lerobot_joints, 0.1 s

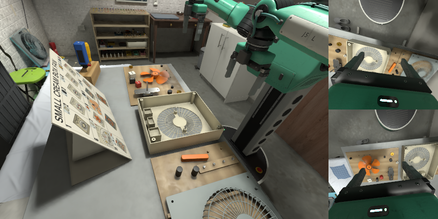R joints 119 58 -95 124 -66 98 -113, 435 -252 1105, 0 0 -100, 0 100 0, 110. L joints 99 35 -82 126 104 -96 92, 414 93 1041, 0 0 -100, 0 100 0, 110. Torso joints 587. Base. Camera 851 415 1302, -32 -67 -66, -93 37 8
{"right_j1.pos": 119.4, "right_j2.pos": 58.0, "right_j3.pos": -95.1, "right_j4.pos": 123.8, "right_j5.pos": -66.0, "right_j6.pos": 97.8, "right_j7.pos": -113.2, "right_grip.pos": 100, "left_j1.pos": 99.4, "left_j2.pos": 34.9, "left_j3.pos": -81.9, "left_j4.pos": 125.7, "left_j5.pos": 104.2, "left_j6.pos": -96.3, "left_j7.pos": 92.1, "left_grip.pos": 100, "t1.pos": 586.6, "forward.pos": 0.0, "left.pos": 0.0, "turn_left.pos": 0.0}

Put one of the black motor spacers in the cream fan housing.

{"right_j1.pos": 119.5, "right_j2.pos": 57.7, "right_j3.pos": -95.1, "right_j4.pos": 123.9, "right_j5.pos": -65.8, "right_j6.pos": 97.8, "right_j7.pos": -112.9, "right_grip.pos": 100, "left_j1.pos": 99.4, "left_j2.pos": 35.3, "left_j3.pos": -81.8, "left_j4.pos": 125.9, "left_j5.pos": 104.2, "left_j6.pos": -96.3, "left_j7.pos": 92.0, "left_grip.pos": 100, "t1.pos": 586.5, "forward.pos": 10.3, "left.pos": -38.9, "turn_left.pos": 3.5}
